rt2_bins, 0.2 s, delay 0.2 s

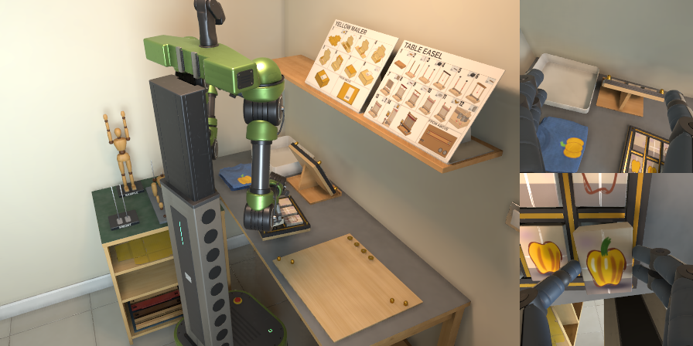R 274 -33 84, 3 -5 -100, -32 -95 3, 55, tips 0 -36 146, 12 35 147, -12 35 147. L 475 324 516, 81 -18 -55, -14 -98 11, 126, tips 0 75 145, 12 -74 147, -12 -74 147. Base. Camera -790 -1274 1268, 54 67 -50, 77 -64 -3

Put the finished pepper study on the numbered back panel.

0 128 128 128 128 129 127 150 128 128 128 128 128 128 128 128 128 128 128 128 128 128 128 0 128 128 128 128 128 128 128 128 128 128 128 128
